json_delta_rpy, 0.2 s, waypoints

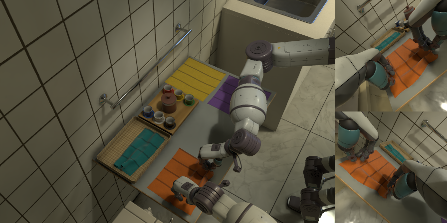R 608 300 57, 1 0 -100, 100 -2 1, 0, tips 21 53 151, 30 67 154, 6 65 153. L 658 465 52, 1 -1 -100, -91 41 -2, 7, tips 20 -44 153, 31 -72 155, 5 -71 154. Base. Camera 507 987 1278, 24 -58 -78, -94 -35 -2

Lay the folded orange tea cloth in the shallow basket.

{"right": {"position": {"x": 0.0, "y": 0.0, "z": -0.4}, "thumb": {"thumb_x": 0.1, "thumb_y": -1.3, "thumb_z": 2.7}, "index": {"index_x": 0.0, "index_y": -3.4, "index_z": 0.7}, "middle": {"middle_x": 0.0, "middle_y": -0.3, "middle_z": 1.6}}, "left": {"position": {"x": 0.0, "y": 0.0, "z": -0.2}, "grip": 0.15, "thumb": {"thumb_x": 0.1, "thumb_y": 5.7, "thumb_z": -0.2}, "index": {"index_x": -0.1, "index_y": -5.3, "index_z": -0.3}, "middle": {"middle_x": 0.0, "middle_y": -5.6, "middle_z": -0.3}}, "base": {"forward": 0.0, "left": -0.1, "turn_left": 0.0}}
